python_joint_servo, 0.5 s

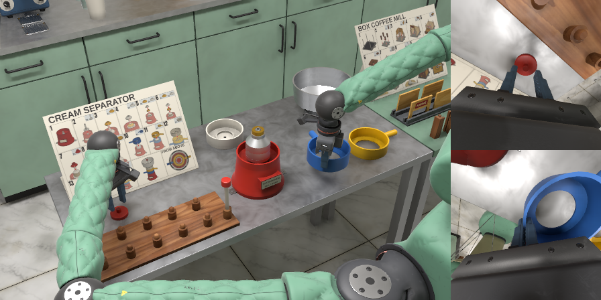R joints 124 35 -120 125 -72 68 38, 600 -74 86, 0 0 -100, 66 -75 0, 3. L joints 92 66 -88 93 -89 92 -129, 795 535 51, 0 0 -100, -41 91 -1, 35. Torso joints 462. Base. Camera -320 736 1046, 71 -36 -60, -48 -88 -3
right.servo_j([2.160, 0.617, -2.089, 2.177, -1.258, 1.192, 0.656])
right.gripper.move(0.003)
left.servo_j([1.602, 1.155, -1.544, 1.616, -1.560, 1.614, -2.260])
left.gripper.move(0.035)
torso.move(0.462)
base.move(0.000, 0.000, 0.000)

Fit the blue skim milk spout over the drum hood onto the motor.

right.servo_j([2.214, 0.617, -1.922, 2.076, -1.101, 1.373, 0.122])
right.gripper.move(0.000)
left.servo_j([1.601, 1.154, -1.544, 1.614, -1.560, 1.613, -2.261])
